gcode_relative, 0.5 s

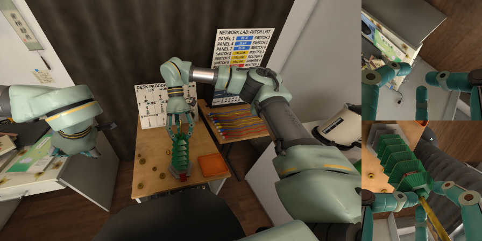R 421 -97 257, -50 1 -87, -87 4 50, 29, tips 0 -14 132, 24 12 150, -24 12 149. L 410 239 289, 32 46 -83, -46 -69 -56, 29, tips 0 14 133, 23 -13 147, -23 -13 147. Base. Camera 108 -20 613, 73 -18 -66, -24 -97 0

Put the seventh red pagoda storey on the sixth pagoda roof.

T1 G91 G1 X19.1 Y-0.5 Z23.4 A0.0 B0.0 C0.0 S30.8
T1 M100 (index) 1.3 2.3 -2.0
T1 M100 (middle) -1.3 1.3 -2.0
T2 G91 G1 X0.0 Y0.0 Z0.0 A0.0 B0.0 C0.0 S28.1
